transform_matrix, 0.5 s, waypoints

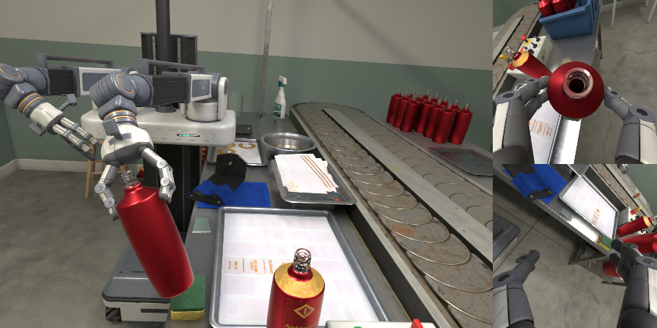R 566 -67 227, 8 77 -63, 76 37 54, 108, tips 0 -63 145, 12 62 147, -12 62 147. L 833 133 243, 68 37 -63, 17 -92 -36, 71, tips 0 46 145, 12 -42 147, -12 -42 147. Camera 1325 284 529, -92 5 -38, 3 100 7
right matrix: -0.648 0.758 0.080 0.566 0.523 0.366 0.769 -0.067 0.554 0.540 -0.634 0.227; gripper: 0.108; thumb: 0.000 -0.063 0.145; index: 0.012 0.062 0.147; middle: -0.012 0.062 0.147
left matrix: 0.712 0.174 0.680 0.833 -0.132 -0.918 0.373 0.133 0.689 -0.356 -0.631 0.243; gripper: 0.071; thumb: 0.000 0.046 0.145; index: 0.012 -0.042 0.147; middle: -0.012 -0.042 0.147

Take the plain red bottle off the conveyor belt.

right matrix: -0.441 0.864 0.241 0.607 0.487 0.005 0.873 -0.034 0.754 0.503 -0.423 0.221; thumb: 0.000 -0.063 0.146
left matrix: 0.793 0.235 0.563 0.781 0.146 -0.969 0.200 0.107 0.592 -0.076 -0.802 0.275; gripper: 0.056; thumb: 0.000 0.010 0.138; index: 0.012 -0.015 0.142; middle: -0.012 -0.015 0.142
